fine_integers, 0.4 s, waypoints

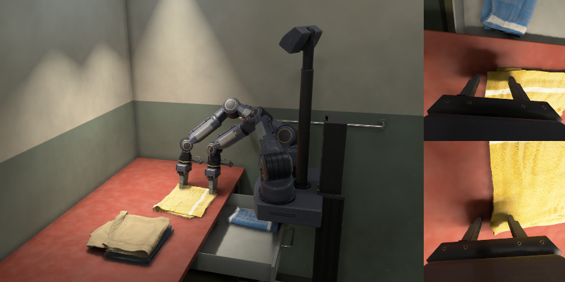R 601 -135 839, 5 17 -98, -1 99 17, 59. L 428 -113 839, 1 17 -99, 0 99 17, 65. Base. Camera -141 1778 1768, 27 -91 -32, -96 -28 -2
60079,-13490,83900,-57,30781,2629,5908,42763,-11263,83909,4,31253,2654,6476,0,0,0

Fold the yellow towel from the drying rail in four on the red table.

60045,-12666,83500,-112,30778,2661,3388,42672,-10247,83709,-36,31341,2628,3450,20,4,12
